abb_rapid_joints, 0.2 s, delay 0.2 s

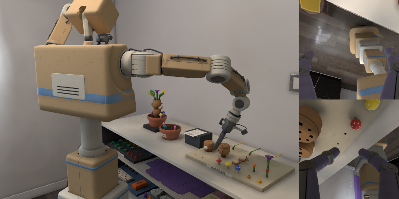R joints 89 73 -119 68 -65 34 -100, 287 -524 108, -5 41 -91, -99 -11 0, 34, tips 0 -26 146, 0 25 147. L joints 152 4 -146 70 -82 72 -143, 403 243 505, 0 0 -100, 0 -100 0, 126, tips 0 75 146, 0 -74 147. Torso joints 587. Base. Camera -842 -809 565, 85 49 -20, 50 -87 -1
T_ROB_R: MoveAbsJ [89.0,73.2,-119.5,68.0,-65.0,34.3,-100.4], vmax, fine, tool0;
T_ROB_R: g_MoveTo 34.5;
T_ROB_R: Set_thumb [0.0,-25.9,146.1];
T_ROB_R: Set_index [0.0,25.2,146.7];
T_ROB_L: MoveAbsJ [151.9,3.8,-146.4,69.9,-82.1,71.6,-142.7], vmax, fine, tool0;
T_ROB_L: g_MoveTo 126.1;
T_ROB_L: Set_thumb [0.0,74.5,146.0];
T_ROB_L: Set_index [0.0,-74.1,146.5];
Set_torso [586.5];
Set_base [0.0,0.0,0.0];

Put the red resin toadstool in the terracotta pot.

T_ROB_R: MoveAbsJ [80.1,69.4,-121.5,58.1,-57.8,40.4,-104.6], vmax, fine, tool0;
T_ROB_R: g_MoveTo 34.7;
T_ROB_R: Set_index [0.0,25.3,146.6];
T_ROB_L: MoveAbsJ [151.9,3.9,-146.3,70.0,-82.1,71.5,-142.8], vmax, fine, tool0;
Set_base [0.2,0.1,0.0];
